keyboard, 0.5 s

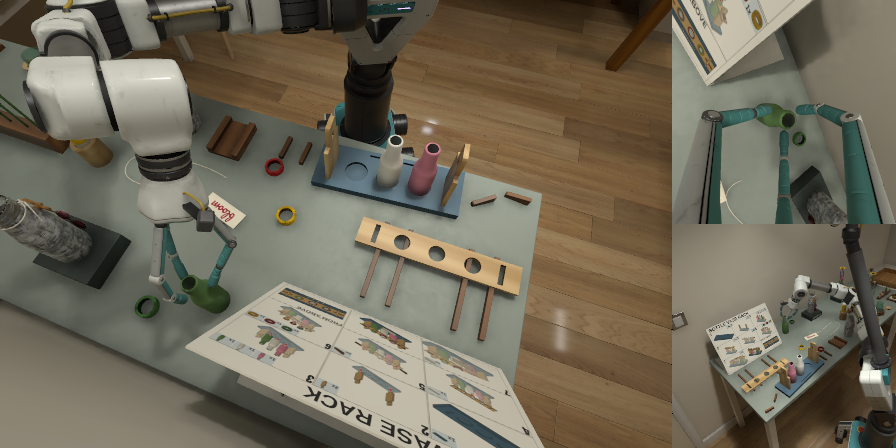R -242 529 137, -12 87 -48, -94 -25 -22, 43, tips 0 -28 199, 24 14 200, -24 14 199. Base. Camera 656, -2 91 41, 100 2 0

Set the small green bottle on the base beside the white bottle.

> x16 thumb 0 6 -1 index -8 -4 -2 middle 6 -4 -1
